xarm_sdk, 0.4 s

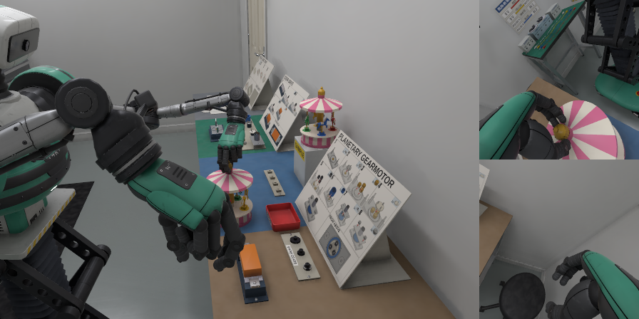R 498 -401 1210, -1 -1 -100, 98 -18 -1, 34, tips 15 22 124, 24 72 126, 6 71 125, -10 40 66, -21 39 60. L 495 282 994, 1 0 -100, 30 95 0, 25, tips 14 -27 124, 24 -67 125, 6 -67 125, -9 -41 58, -22 -40 52. Base. Camera 561 -768 1512, -3 90 -43, 100 1 -4
right.set_servo_cartesian([498.0, -400.7, 1209.8, -179.7, 0.4, 79.8])
right.set_gripper_position(302)
right.move_thumb(15.0, 22.3, 124.1)
right.move_index(24.2, 71.6, 125.7)
right.move_middle(5.8, 71.1, 125.2)
right.move_ring(-10.0, 40.3, 65.9)
right.move_little(-21.0, 39.1, 59.8)
left.set_servo_cartesian([495.1, 281.9, 993.6, -180.0, 0.6, 162.6])
left.set_gripper_position(221)
left.move_thumb(14.1, -27.2, 123.8)
left.move_index(23.5, -67.2, 125.4)
left.move_middle(6.4, -67.2, 124.9)
left.move_ring(-9.1, -40.9, 57.7)
left.move_little(-21.8, -40.3, 51.9)
base.move(0.0, 0.0, 0.0)

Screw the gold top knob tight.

right.set_servo_cartesian([497.9, -400.8, 1209.7, -179.7, 0.4, 79.8])
right.set_gripper_position(303)
right.move_thumb(15.1, 22.3, 124.1)
right.move_ring(-10.1, 40.4, 65.5)
right.move_little(-20.6, 39.1, 59.8)
left.set_servo_cartesian([495.1, 283.3, 994.1, -180.1, 0.5, 188.2])
left.set_gripper_position(227)
left.move_thumb(15.0, -26.7, 124.0)
left.move_index(23.6, -67.1, 125.4)
left.move_middle(6.3, -67.0, 124.9)
left.move_ring(-9.4, -41.2, 56.9)
left.move_little(-21.1, -40.6, 51.3)
base.move(0.1, 0.0, 0.0)
